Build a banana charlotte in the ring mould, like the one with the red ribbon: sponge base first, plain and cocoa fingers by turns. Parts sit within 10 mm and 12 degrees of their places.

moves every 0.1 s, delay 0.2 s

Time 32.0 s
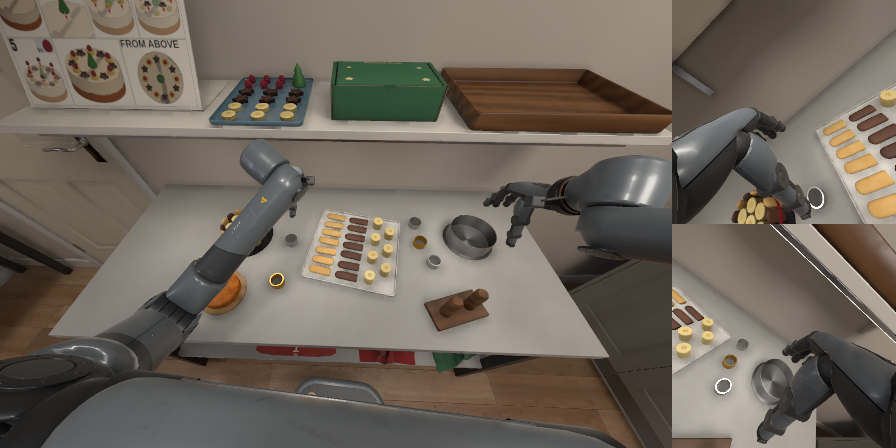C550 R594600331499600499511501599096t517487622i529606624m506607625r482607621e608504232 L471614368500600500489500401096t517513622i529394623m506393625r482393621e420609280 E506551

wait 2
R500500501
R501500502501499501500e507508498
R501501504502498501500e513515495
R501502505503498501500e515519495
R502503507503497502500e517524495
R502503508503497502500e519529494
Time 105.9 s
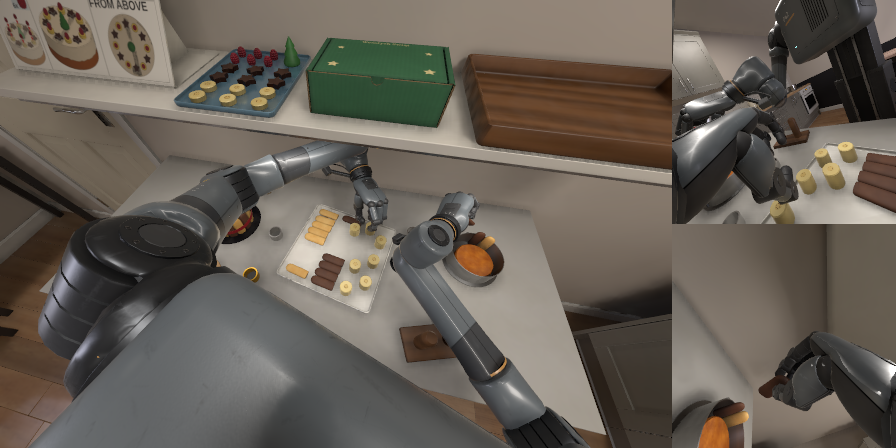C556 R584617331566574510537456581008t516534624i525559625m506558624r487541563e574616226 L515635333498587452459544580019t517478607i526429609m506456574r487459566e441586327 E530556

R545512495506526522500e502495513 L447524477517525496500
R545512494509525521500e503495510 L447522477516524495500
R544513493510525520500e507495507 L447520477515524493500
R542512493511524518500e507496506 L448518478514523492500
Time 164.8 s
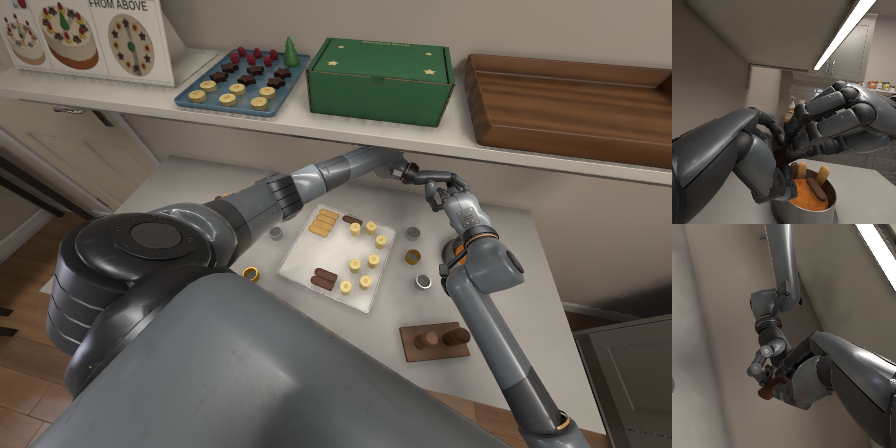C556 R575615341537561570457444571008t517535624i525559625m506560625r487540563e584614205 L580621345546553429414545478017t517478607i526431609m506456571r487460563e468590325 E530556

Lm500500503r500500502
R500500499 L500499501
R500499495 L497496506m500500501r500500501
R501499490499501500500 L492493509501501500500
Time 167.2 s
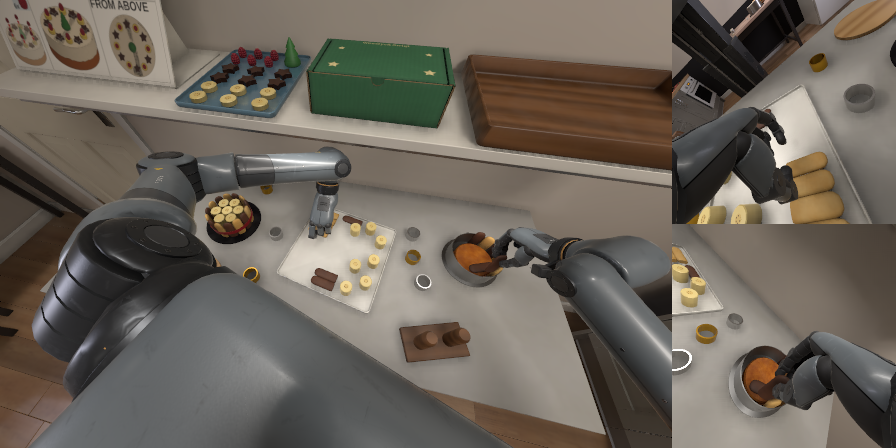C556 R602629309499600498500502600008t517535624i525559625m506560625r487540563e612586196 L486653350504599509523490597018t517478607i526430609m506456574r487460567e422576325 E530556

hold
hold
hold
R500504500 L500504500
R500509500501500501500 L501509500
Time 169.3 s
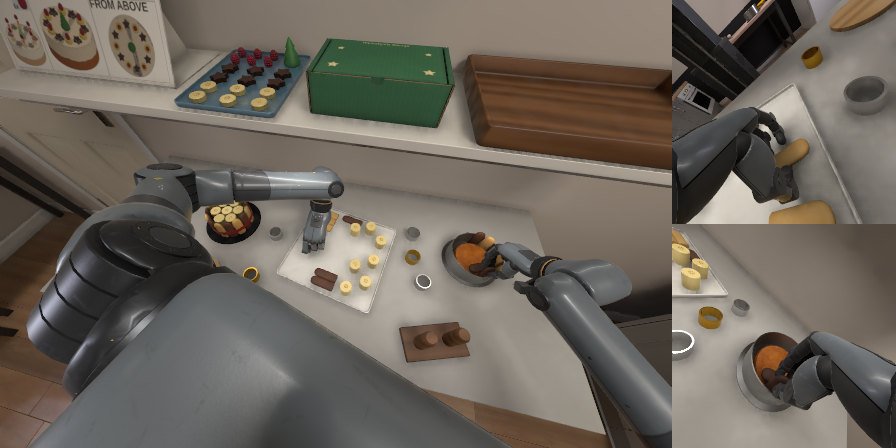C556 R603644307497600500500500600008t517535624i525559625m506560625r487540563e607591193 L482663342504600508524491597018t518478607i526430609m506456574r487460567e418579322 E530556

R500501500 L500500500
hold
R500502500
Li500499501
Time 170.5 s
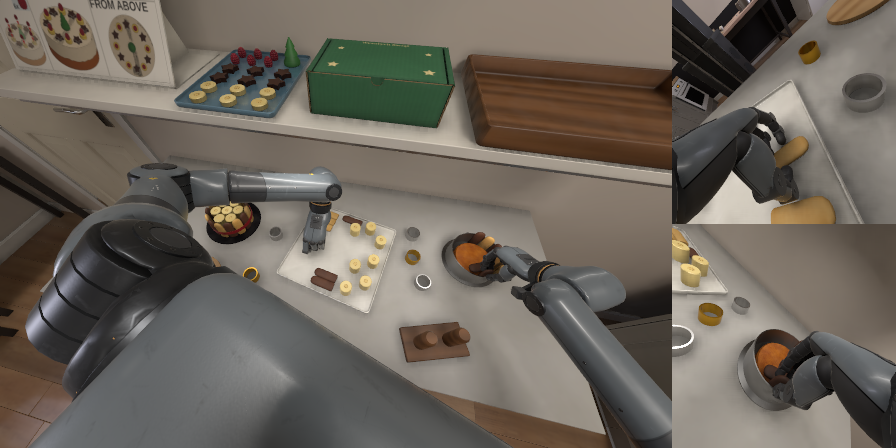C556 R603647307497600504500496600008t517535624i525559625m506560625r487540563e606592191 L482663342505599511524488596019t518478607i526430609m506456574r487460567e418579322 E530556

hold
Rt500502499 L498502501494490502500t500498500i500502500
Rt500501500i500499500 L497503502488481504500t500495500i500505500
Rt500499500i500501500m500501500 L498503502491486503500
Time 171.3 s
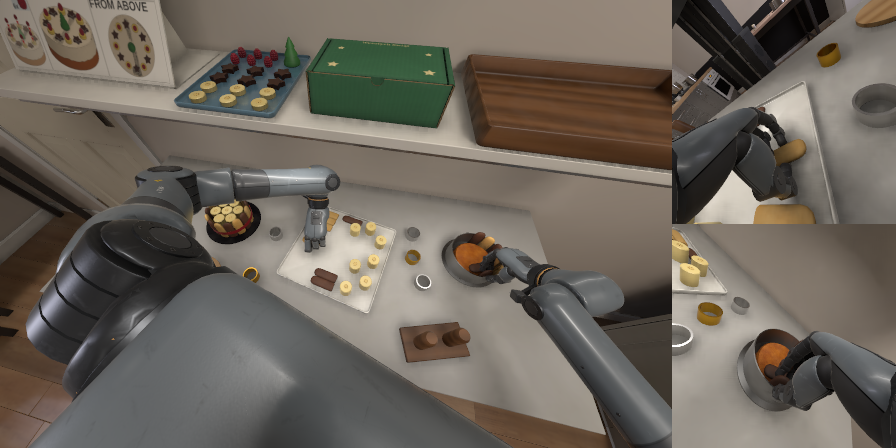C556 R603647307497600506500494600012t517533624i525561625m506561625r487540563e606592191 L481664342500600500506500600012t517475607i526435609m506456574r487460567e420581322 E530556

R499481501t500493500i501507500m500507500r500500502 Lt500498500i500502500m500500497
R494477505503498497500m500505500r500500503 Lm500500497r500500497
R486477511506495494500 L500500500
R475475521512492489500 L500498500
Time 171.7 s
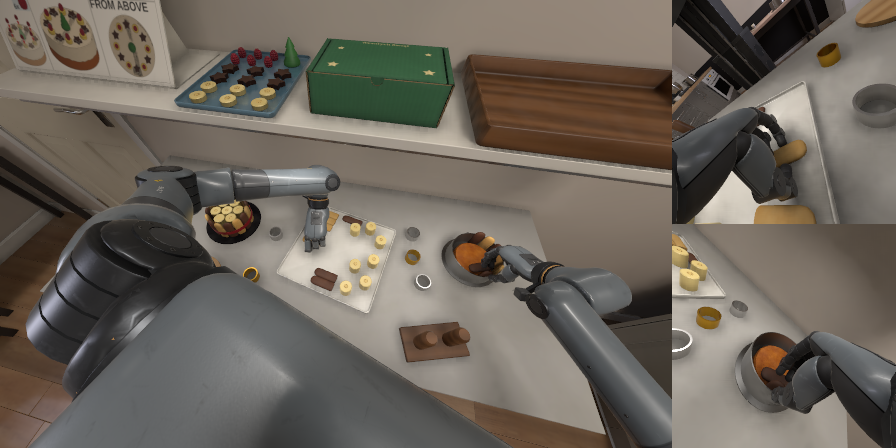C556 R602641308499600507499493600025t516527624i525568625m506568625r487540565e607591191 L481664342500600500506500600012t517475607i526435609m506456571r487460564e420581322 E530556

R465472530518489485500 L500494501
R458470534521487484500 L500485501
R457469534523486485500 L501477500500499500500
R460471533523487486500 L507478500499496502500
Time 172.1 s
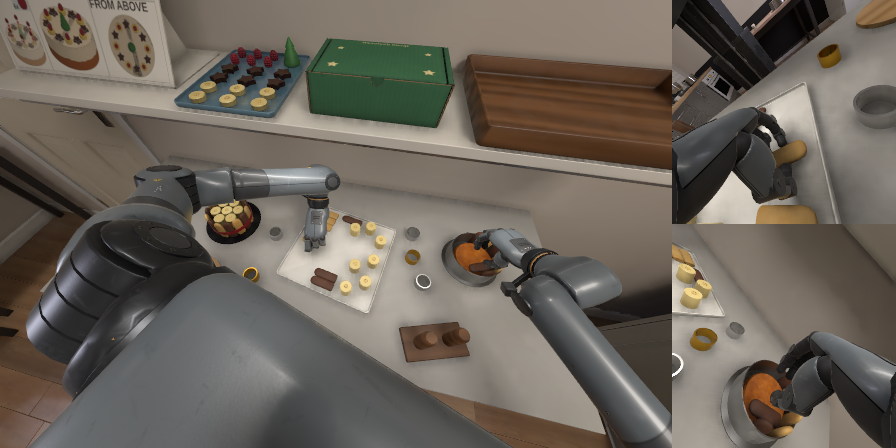C556 R589628320516593532480471594027t516526624i525569625m506569625r487540566e603598195 L481661342500600500506500600012t517475608i526435609m506456571r487460563e419579322 E530556

R464473531522488488500 L517483500498491505500
R476482522516491492500 L535485502495482509500
R487491512509495496500 L552484503493474513500e540509516
R495496505 L561484504490470515500e548509516
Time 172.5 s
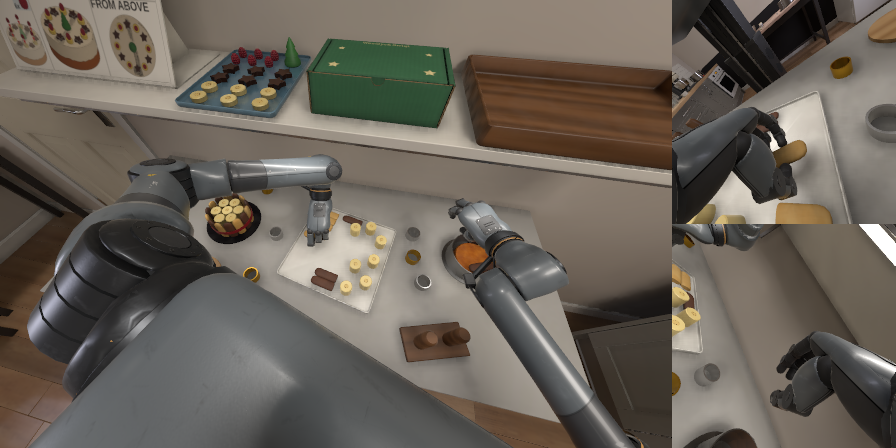C556 R575616334523576561459451577027t516526624i526569625m506569625r487540566e596606201 L489653342493600496491503600012t517475608i526435609m506456571r487460563e424579325 E530556

R500499501501499500500 L563483503488469514500e550508513
L562483503486468513500
L560484504485468511500
L559484504484467508500
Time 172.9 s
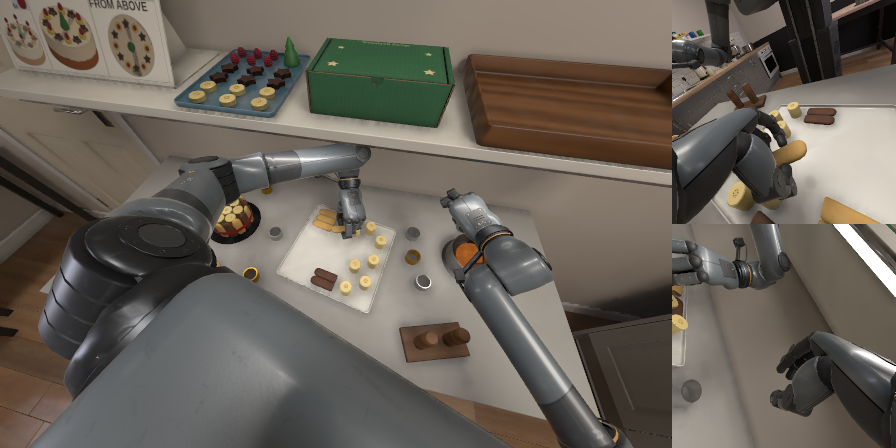C556 R573615335523573564456449574027t516526624i525569625m506569625r487540566e594607202 L514645343479594472446512583012t517475608i526435609m506456571r487460563e444582330 E530556

L559484505484467506500
L558485505483467504500
L557485504482468502500e520504497
L557485503481467500500e513506495
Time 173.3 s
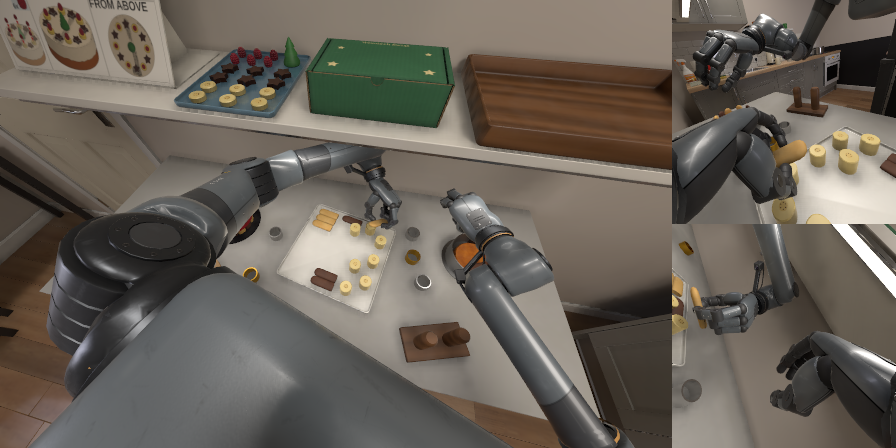C556 R573615335523573564457449574027t516526624i526569625m506569625r487540566e594607202 L541637343490580441412521543012t517475608i526435609m506456571r487460563e460584330 E530556

L556485503482467498500e505510493
L554486503483468495500
L549487503485470494500
L535491501490478495500
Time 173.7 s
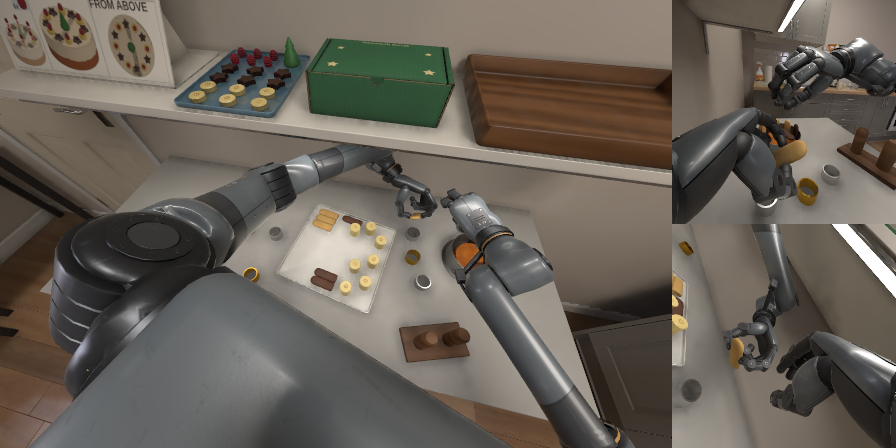C556 R574615335523573564457449574027t516526624i525569625m506569625r487540566e594607202 L564631343519564425404526499012t517475608i526435609m506456571r487460563e465588327 E530556

L518496501495487497500
L507499501498494498500
hold
hold
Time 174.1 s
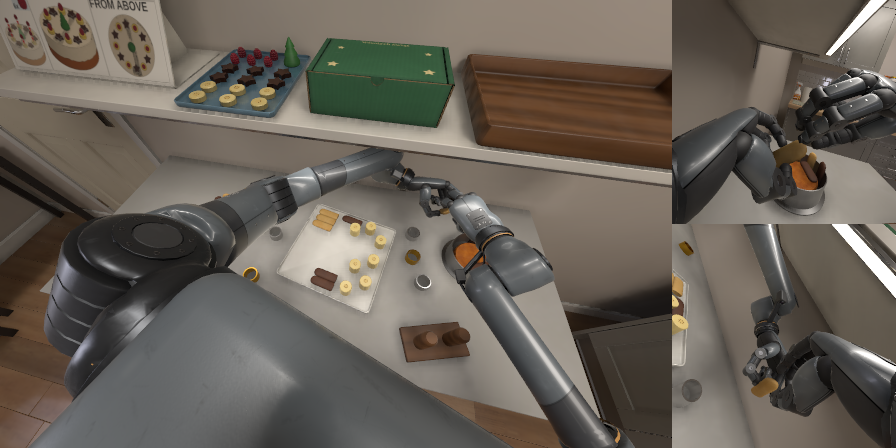C556 R574615335523573564457449574027t516526624i526569625m506569625r487540566e594607202 L578627344543551425410530469012t517475608i526435609m506456571r487460563e465591325 E530556

L500500500
hold
hold
R498494495
R497492489499501500500
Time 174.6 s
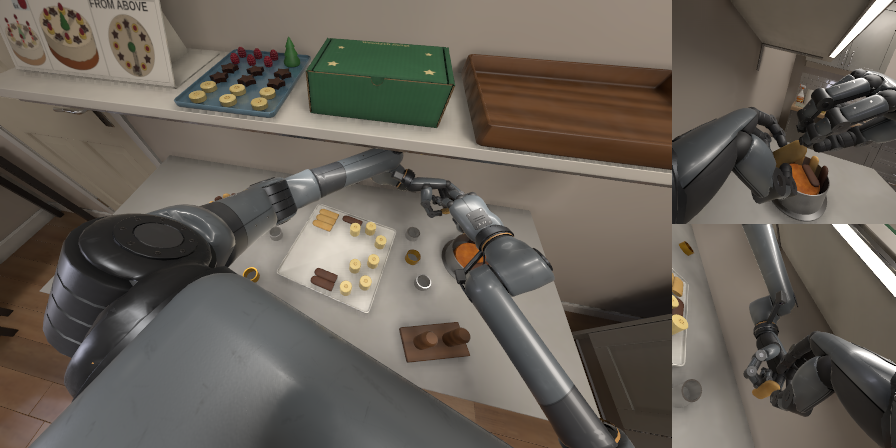C556 R574615335523573564457449574027t516526624i526569625m506569625r487540566e594607202 L578627344543551426410530469012t517475608i526435609m506456571r487460563e465592324 E530556

R503502482495505500500
R512517477489509500500
R521531471482514501500
R529538466476519502500
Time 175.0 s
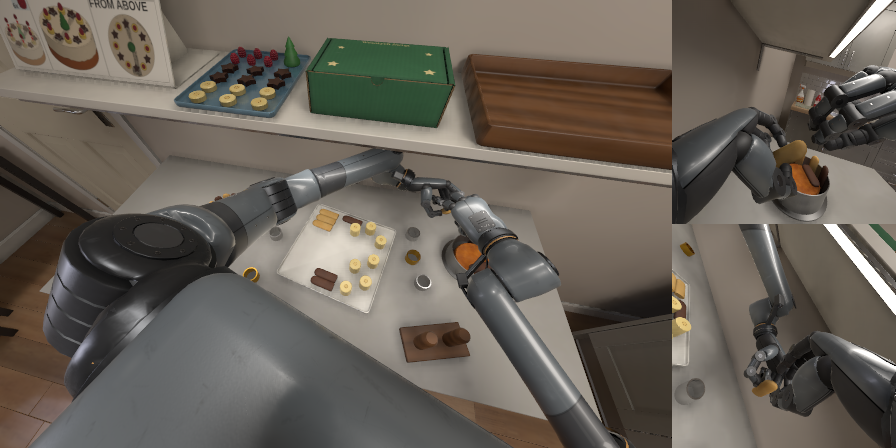C556 R576617328527578556462455581027t516526624i526569625m506569625r487540566e594606197 L578627344543551426410530469012t517475608i526435609m506456571r487460563e465592325 E530556

R532536463474521504500
R533529462474521505500
R533521463475520506500
R530513467477518506500
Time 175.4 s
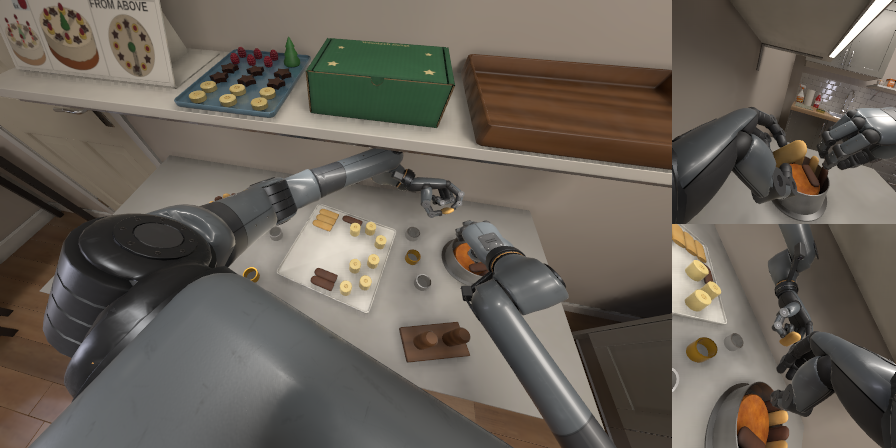C556 R587631313532592520487483598027t516525624i526569625m506569625r487540566e595605194 L578627344543551426410530469012t517475608i526435609m506456571r487460563e464592324 E530556

R522506476483513505500
R513501487490508503500
R506500495496504502500
R501500499
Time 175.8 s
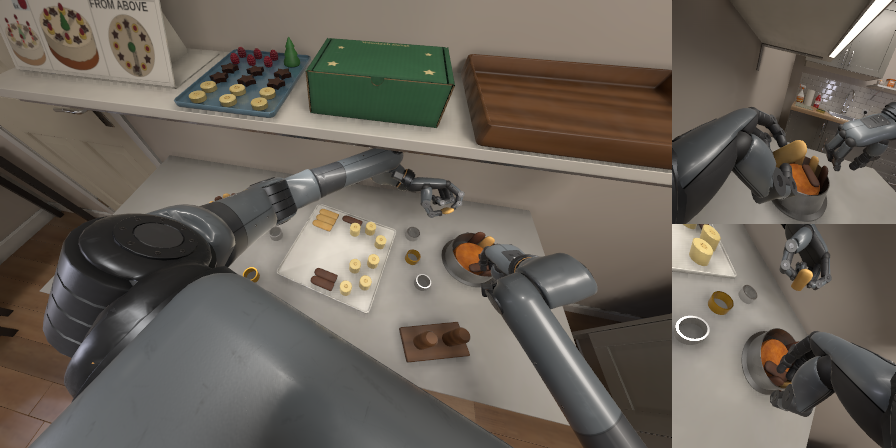C556 R598636299525596485510513599027t516525624i526569625m506569625r487540566e598602195 L578627344543551426410530469012t517475608i526435609m506456571r487460563e464592324 E530556

hold
hold
Rt500498500i500502500m500499500
Rt500491501i501510501m500491494
Rt500478501i502523501m500479478
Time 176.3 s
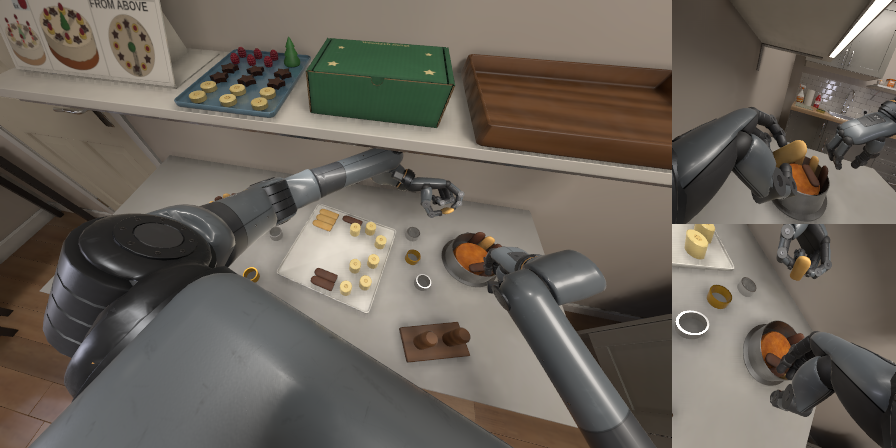C556 R599637299524596484511514598027t516525624i526569625m506569625r487540566e598602195 L578627344543551426410530469012t517475608i526435609m506456571r487460563e464592324 E530556

Rt500469499i502527500m500478463
Rt501474498i502524497m500488463
Rt500482497i501514497m500496474
Rm500499489
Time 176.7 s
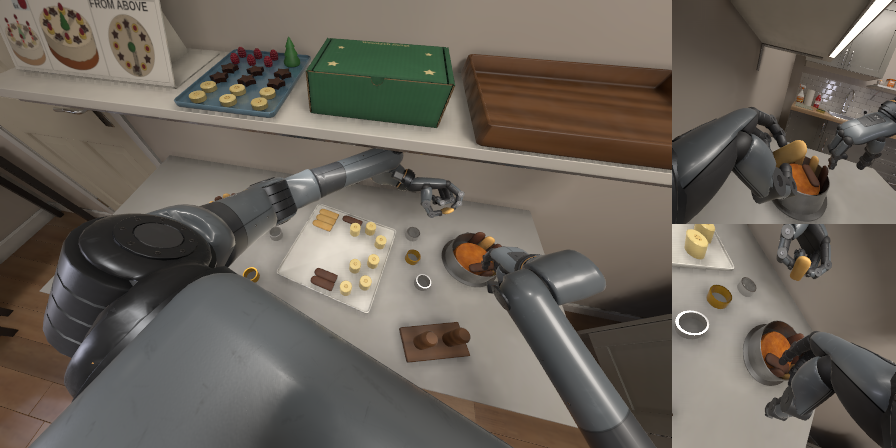C556 R599637299524596484511514598059t517495624i528598626m506545587r487540566e598602195 L578627344543551426410530469012t517475608i526435609m506456571r487460563e465592324 E530556

Rt500496499m500499495
hold
hold
Rt500505502i499490502
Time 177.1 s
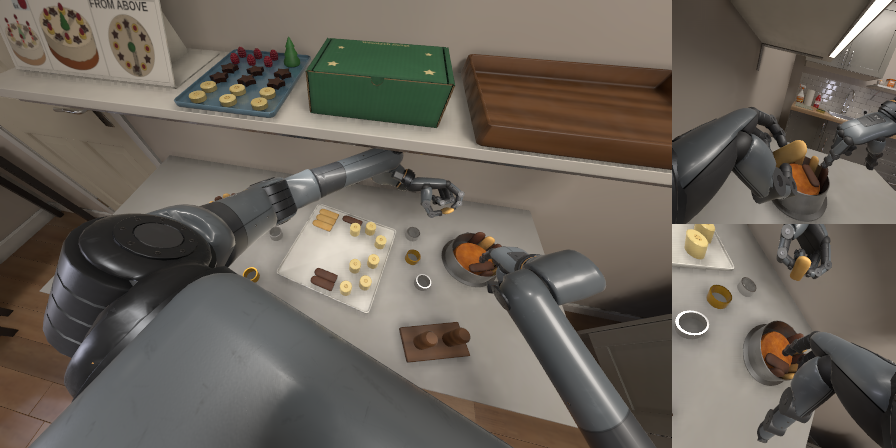C556 R599637299524596484511514598071t517487622i529605624m506544575r487540566e598602195 L578627344543551426410530469012t517475608i526435609m506456571r487460563e464592324 E530556

Rt500511502i498485501
Rt500512502
Rt500506500i500497499
Rt500503500i500499500
Rt500503499
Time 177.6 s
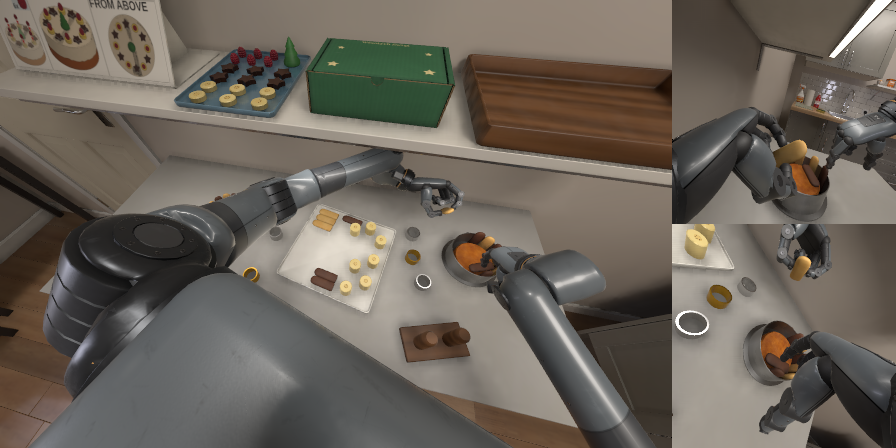C556 R599637299524596484511514598052t517498624i528591625m506544575r487540566e598602195 L578627344543551426410530469012t517475608i526435609m506456571r487460563e464592324 E530556

Rt500502500i500496500
Rt500502500i500496500m500500498r500500498
Ri500501500m500500501r500500501
Rt500501500i500502500m500500501r500500501
Rm500500501
R499501500
R499503500
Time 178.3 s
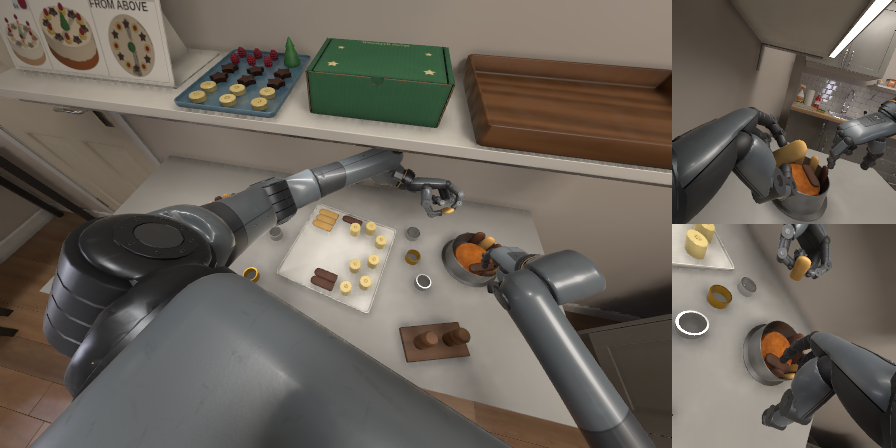C556 R599637299524596484511514598048t517502624i527590625m506544575r487540567e598602195 L578627344543551426410530469012t517475608i526435609m506456571r487460563e464592324 E530556

R500506500
R500510500
R500513500
R500514500
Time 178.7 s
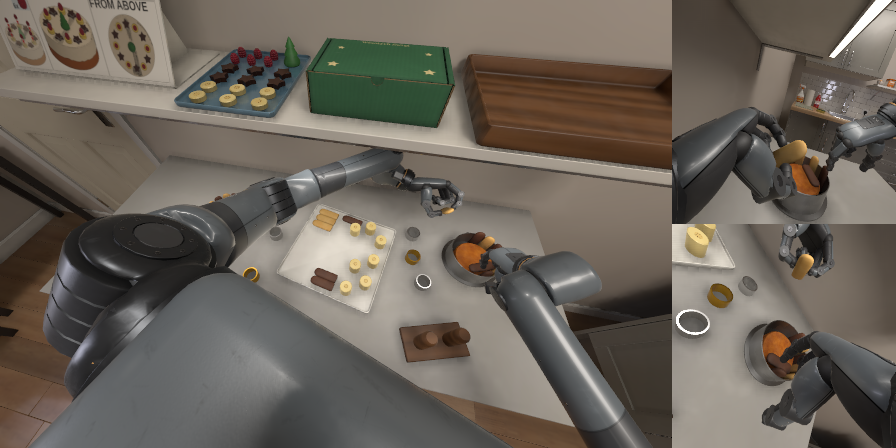C556 R598640299524596484511514598048t517502624i527590625m506544575r487540567e597603195 L578627344543551426410530469012t517475608i526435609m506456571r487460563e465592324 E530556

R500514500
R499513500
R499510500
R500506500
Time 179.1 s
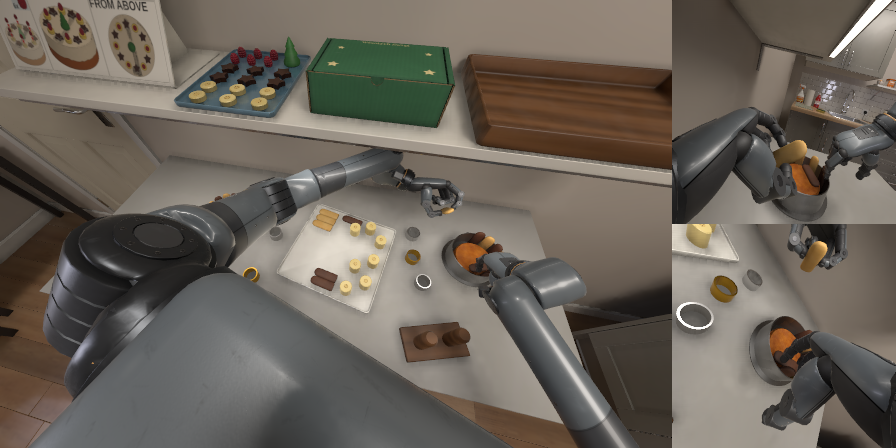C556 R598645299524596484511514598048t517502624i527590625m506544575r487540567e596604194 L578627344543551426410530469012t517475608i526435609m506456571r487460563e464592324 E530556

hold
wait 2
R500501500
R500502500
R500504500
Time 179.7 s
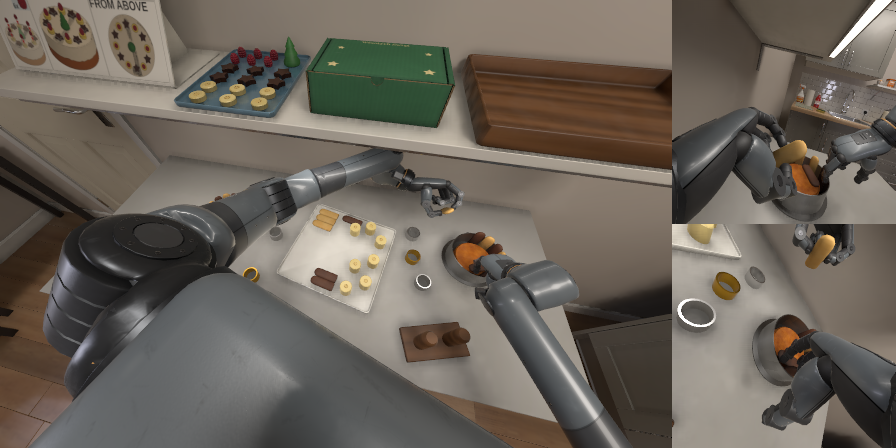C556 R598647299524596484511513598048t517502624i527590625m506544575r487540567e595605194 L578627344543551426410530469012t517475608i526435609m506456571r487460563e464592324 E530556

R500505500
R500505500
R500505500
R500505501
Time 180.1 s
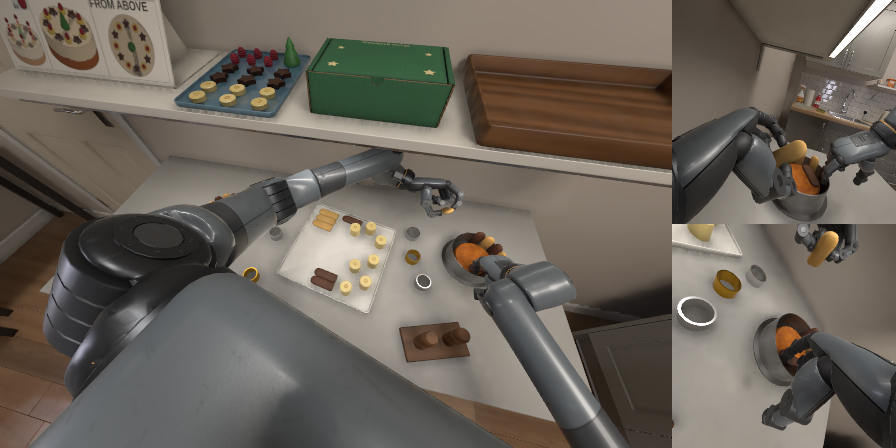C556 R598649299524596484511514598048t517502624i527590625m506544575r487540567e595605194 L578627344543551426410530469012t517475608i526435609m506456571r487460563e464592324 E530556

R501503502
R501501503
R501500504
R501500505
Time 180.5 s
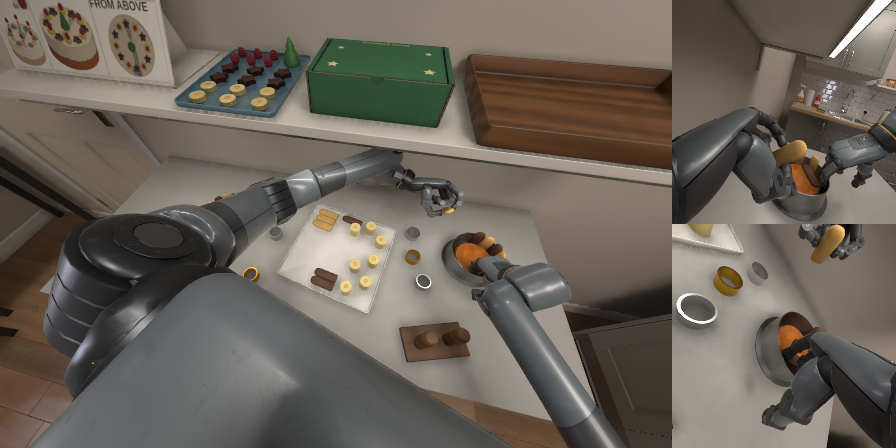C556 R599650300524596484511514598048t517502624i527590625m506544575r487540567e595605195 L578627344543551426410530469012t517475608i526435609m506456571r487460563e464592324 E530556

R502500505
R502500505
R501499505
R501500505
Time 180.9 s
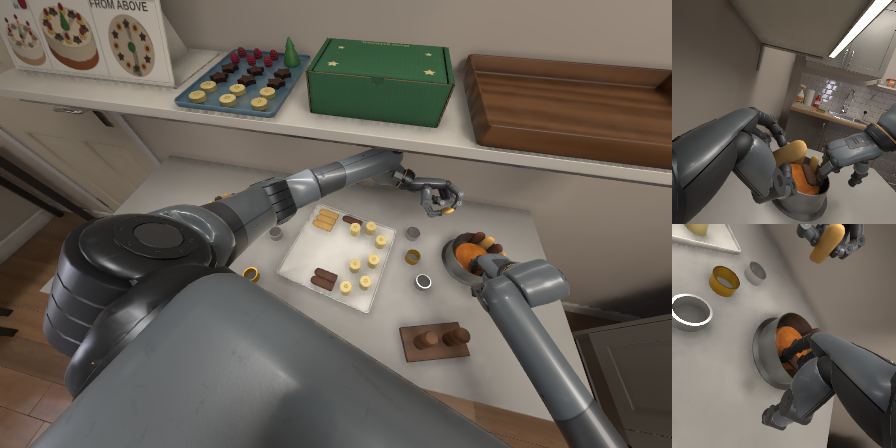C556 R600650302524596484511514598048t517502624i527590625m506544575r487540567e595605197 L578627344543551426410530469012t517475608i526435609m506456571r487460563e465592324 E530556

R502500505
R502500505
R502499505
R502500505
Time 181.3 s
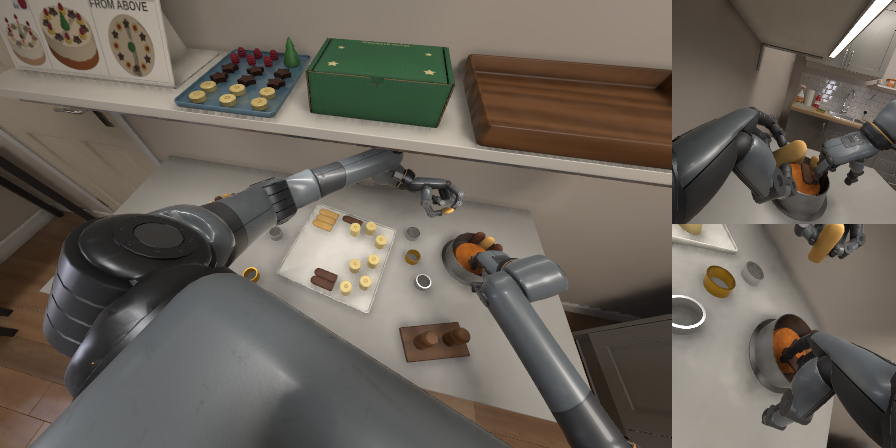C556 R600650304524596484511514598048t517502624i527590625m506544575r487540567e595606199 L578627344543551426410530469012t517475608i526435609m506456571r487460563e465592324 E530556

R502500505
R501500504
R501499504
R501499503
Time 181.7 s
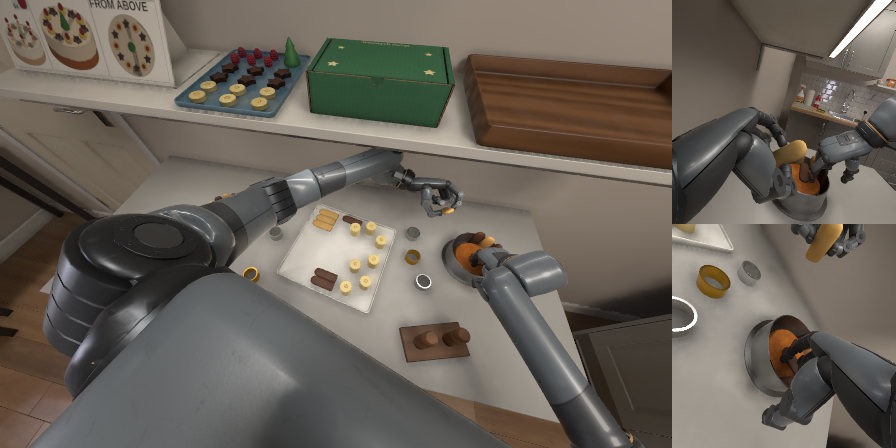C556 R601650306524596484511514598048t517502624i527590625m506544575r487540567e595606201 L578627344543551426410530469012t517475608i526435609m506456571r487460563e464592324 E530556

hold
hold
hold
R500493499t500504496i500494492
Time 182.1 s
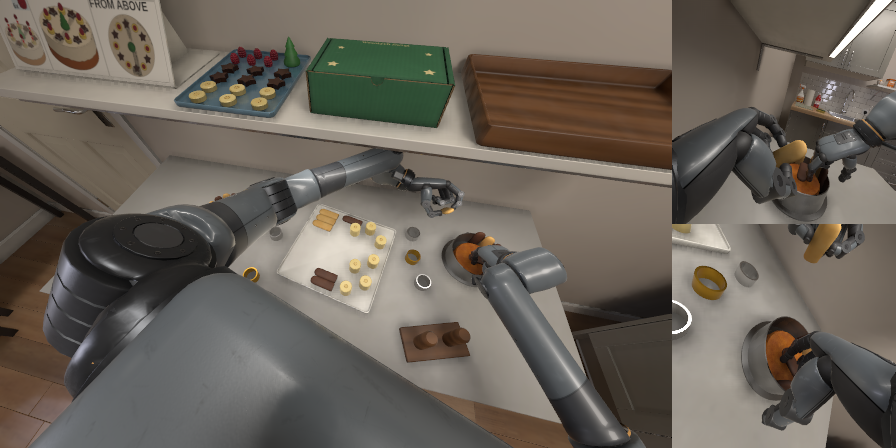C556 R601650307524596484511514598048t517502624i527590625m506544575r487540567e595606202 L578627344543551426410530469012t517475608i526435609m506456571r487460563e464592324 E530556

R500485499t500510489i499489485e506495501
R499477499t500512485i499489486e508493502
R499473499t500510488i499490492
R500480501501502500500t500509494i500497498
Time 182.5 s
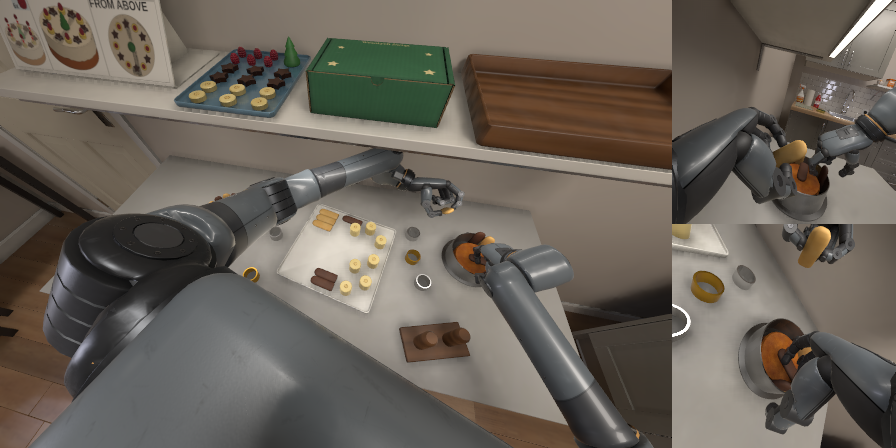C556 R601643307524596484511513598030t517514611i527577610m506544575r487540567e597604202 L578627344543551426410530469012t517475608i526435609m506456571r487460563e464592324 E530556

R502490505502505500500t500502498i500496499
R503499510504510500500t500504500i500497500
R505504514505515501500t500501499i500498499m500500499r500500499
R505506516506516501500t500501500i500498500m500500499r500500499
